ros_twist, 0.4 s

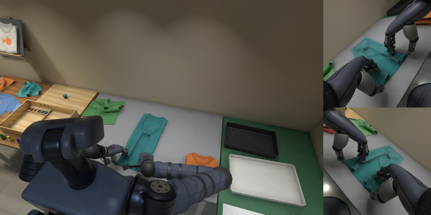R 323 -40 45, -3 19 -98, 94 34 4, 44, tips 14 17 125, 21 76 125, 4 76 126, -13 77 122, -28 79 109. L 326 82 44, -4 -19 -98, -91 42 -4, 44, tips 15 -18 124, 21 -76 125, 4 -77 125, -13 -77 122, -27 -79 110. Base. Camera -108 -300 1020, 66 20 -72, 28 -96 -2

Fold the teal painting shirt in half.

right_twist: {linear: {x: -0.011, y: 0.008, z: -0.008}, angular: {x: 0.00, y: 0.00, z: -0.06}}
right_gripper: {position: 0.044}
right_thumb: {thumb_x: 0.000, thumb_y: 0.000, thumb_z: 0.000}
right_index: {index_x: 0.000, index_y: 0.000, index_z: 0.000}
right_middle: {middle_x: 0.000, middle_y: 0.000, middle_z: 0.000}
right_ring: {ring_x: 0.000, ring_y: 0.000, ring_z: 0.000}
right_little: {little_x: 0.000, little_y: 0.000, little_z: 0.000}
left_twist: {linear: {x: -0.001, y: -0.003, z: -0.007}, angular: {x: 0.00, y: 0.01, z: 0.05}}
left_gripper: {position: 0.044}
left_thumb: {thumb_x: 0.000, thumb_y: 0.000, thumb_z: 0.000}
left_index: {index_x: 0.000, index_y: 0.000, index_z: 0.000}
left_middle: {middle_x: 0.000, middle_y: 0.000, middle_z: 0.000}
left_ring: {ring_x: 0.000, ring_y: 0.000, ring_z: 0.000}
left_little: {little_x: 0.000, little_y: 0.000, little_z: 0.000}
cmd_vel: {linear: {x: 0.000, y: 0.000}, angular: {z: 0.000}}
